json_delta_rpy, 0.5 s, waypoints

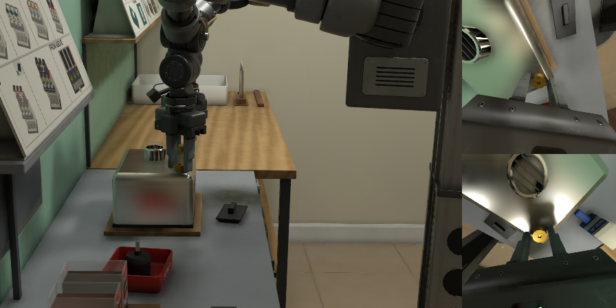R 519 -92 908, 0 0 -100, 88 -47 0, 35. L 484 74 910, 0 0 -100, -88 47 0, 35. Base. Camera 101 1509 1333, 18 -95 -26, -98 -19 2

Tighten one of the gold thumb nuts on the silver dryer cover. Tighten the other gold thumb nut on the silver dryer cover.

{"right": {"position": {"x": 1.3, "y": 0.2, "z": 0.7}, "rotation": {"roll": 0.0, "pitch": 0.1, "yaw": 72.3}}, "left": {"position": {"x": -0.1, "y": -0.1, "z": 0.8}, "rotation": {"roll": 0.1, "pitch": 0.1, "yaw": 72.2}}}
